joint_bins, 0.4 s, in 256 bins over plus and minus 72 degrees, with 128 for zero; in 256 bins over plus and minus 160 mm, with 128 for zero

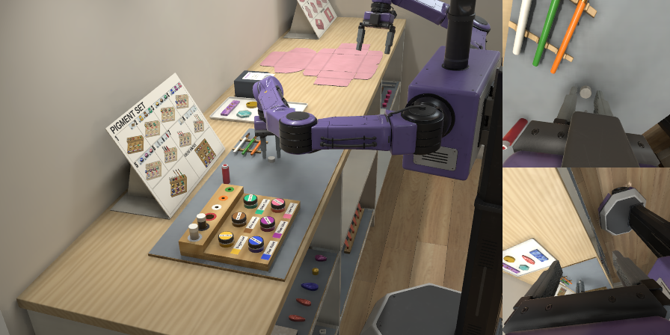R joints 137 89 69 105 71 133 69, 401 -393 236, 2 39 -92, -100 6 0, 94. L joints 90 29 87 84 -57 -105 27, 554 109 37, 0 0 -100, -87 -48 0, 34. Torso joints 673. Base. Camera -207 1497 885, 45 -75 -49, -87 -49 -6

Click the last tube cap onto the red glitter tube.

128 128 128 128 128 128 128 255 127 128 127 128 127 130 127 92 128 128 128 128
